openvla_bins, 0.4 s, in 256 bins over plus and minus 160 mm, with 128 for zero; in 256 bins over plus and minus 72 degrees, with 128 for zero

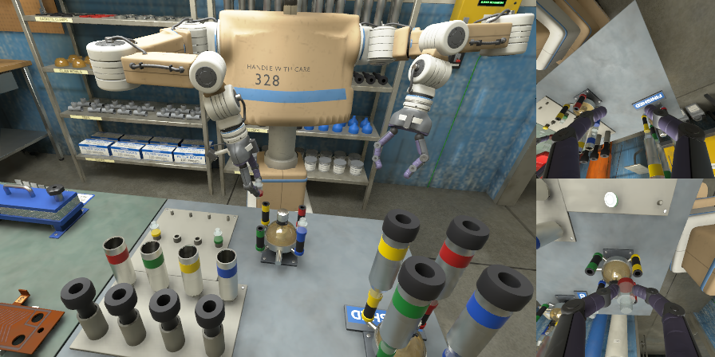R -28 26 745, 31 82 48, 13 -53 84, 16, tips 0 -16 144, 0 17 146. L 316 -26 721, -23 93 27, 79 34 -51, 54, tips 0 36 146, 0 -35 147. Base. Camera 1357, 3 -84 -54

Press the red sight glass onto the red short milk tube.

201 121 131 128 128 128 3 128 128 128 128 128 128 128 128 128 128 128 128 110 128 128 128 128 128 128 128 128 128
